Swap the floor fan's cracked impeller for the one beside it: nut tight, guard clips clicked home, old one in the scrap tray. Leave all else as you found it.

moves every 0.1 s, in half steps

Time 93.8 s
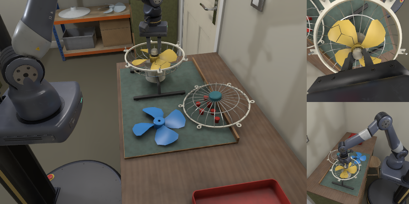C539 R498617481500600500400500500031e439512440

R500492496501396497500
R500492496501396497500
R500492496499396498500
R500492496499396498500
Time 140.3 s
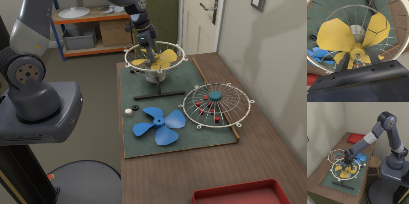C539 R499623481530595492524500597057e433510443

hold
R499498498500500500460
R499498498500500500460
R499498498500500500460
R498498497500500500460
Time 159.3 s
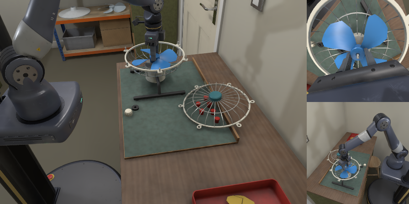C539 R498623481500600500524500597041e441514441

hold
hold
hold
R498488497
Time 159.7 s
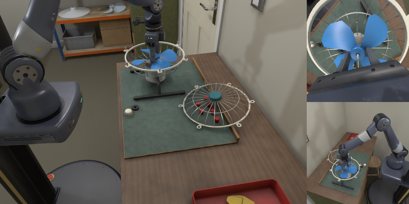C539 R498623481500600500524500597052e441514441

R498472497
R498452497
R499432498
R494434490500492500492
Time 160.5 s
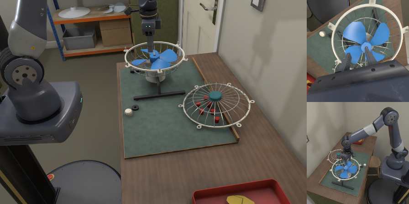C539 R494608472500600500501500600044e432506433

R472500447500462500500
R474500446500462500500
R473502448500462500500
R472504447500462500500
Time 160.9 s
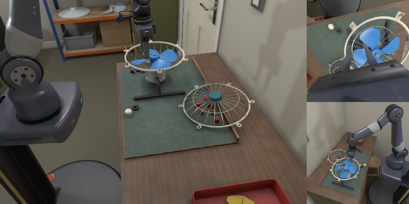C539 R488608461500600501473499596044e427502427

R472508447500462500500
R475514447498464501500
R475520447498464501500
R475528447500462500500
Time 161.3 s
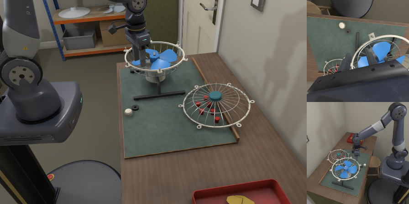C539 R483612450500600500447499585044e423500422

R472538447500462500500
R473548448499462498500
R475560447499462498500
R478574453500466500500
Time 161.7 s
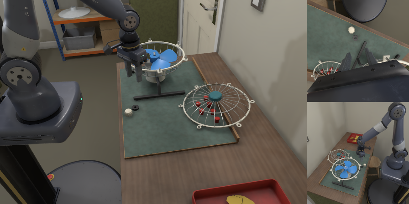C539 R477624439500600501426500567044e424500420

R483584466498474501500
R489586481498484501500
R495584491
R498568497
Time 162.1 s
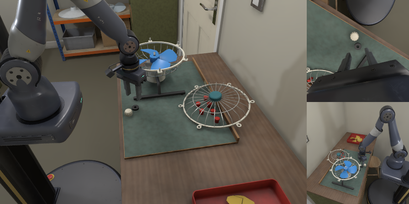C539 R475642435499600500419499559044e438506423

R499546498
R499524498
hold
hold
hold
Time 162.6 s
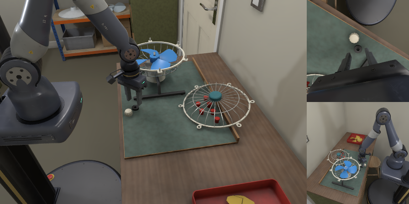C539 R475647435499600500419499559044e443510424

hold
hold
R500500500
R501500502
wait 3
R499508498
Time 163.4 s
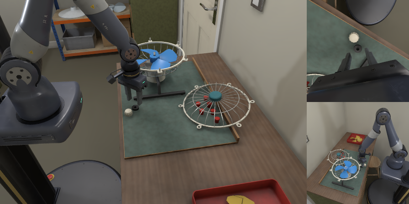C539 R476647435499600500419499559044e443510425

R499520498
R499530498
R499536498
R499530498
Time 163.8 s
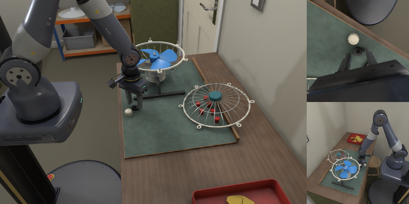C539 R476653435499600500419499559044e449514426

R499518498
R499508498
hold
hold
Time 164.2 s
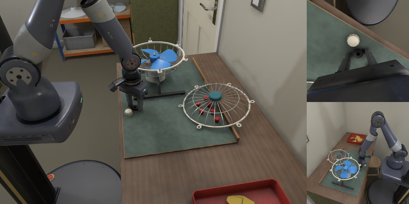C539 R476656435499600500419499559044e451516427

R497498499499500498460
R497498499500500500460
R499498498502500499460
R499498498502500499465
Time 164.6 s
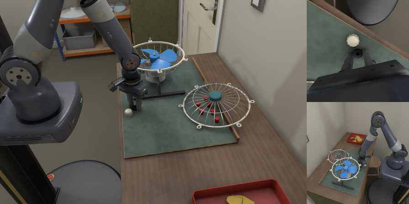C539 R476656435500600500419500559030e451516427

R499498498500500500500
hold
hold
R497500499
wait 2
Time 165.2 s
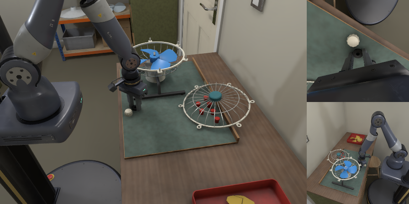C539 R475656435500600500419500559029e451516427

hold
R499482498
R499460498
R499430498
R500406500
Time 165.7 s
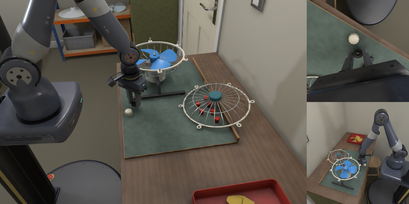C539 R476648435500600500419500559029e444510425

R499394503
R503394510
R514402529
R524412551
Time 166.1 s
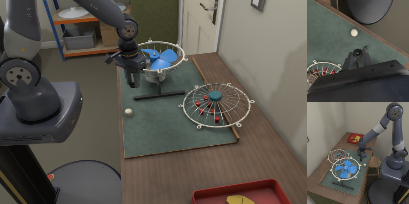C539 R477625438500600500419500559029e426501420

R532426569
R538440580
R544456587
R547466593
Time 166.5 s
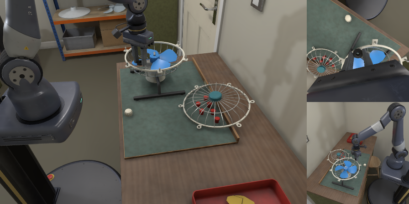C539 R485612455500600499419500559029e425501424

R547472595
R546476594
R540488583
R533500567
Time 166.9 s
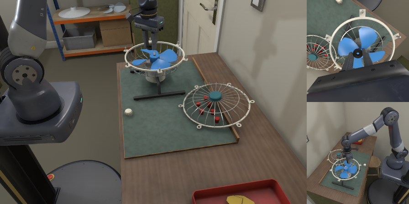C539 R495607475500600499419500559029e433507434

R520512539
R509518516
R501512502
R499504498
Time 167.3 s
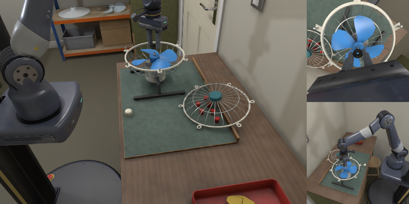C539 R498610481500600500419500559029e436510438

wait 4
R498498497
hold
R498498497
hold
hold
R499508498
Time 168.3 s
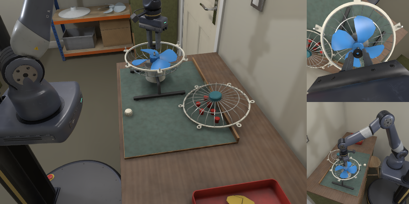C539 R498610481500600500419500559029e436510438

R498518497
R496524497
R499522498
R499520498
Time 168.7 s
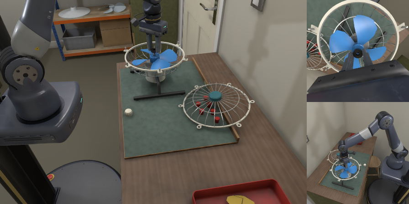C539 R497615481500600500419500559029e438511439

R499518498
R498518497
R498516497
R498508497
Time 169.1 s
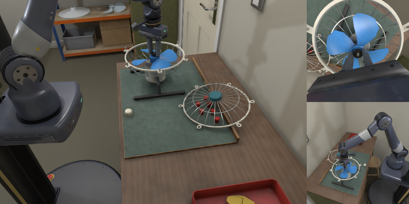C539 R498619481500600500419500559029e439513440

R498502497
hold
hold
R498500497500500500513
hold
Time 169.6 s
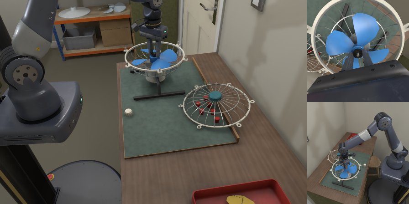C539 R497620481500600500419500559033e440513440

hold
hold
R499488498
R499472498
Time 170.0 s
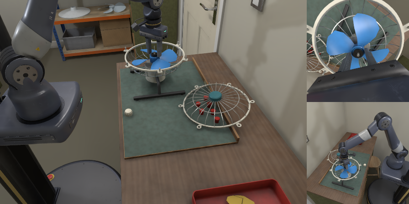C539 R497618481500600500419500559042e439513440

R498454497500500500503
R495442491
R484450472
R469476444
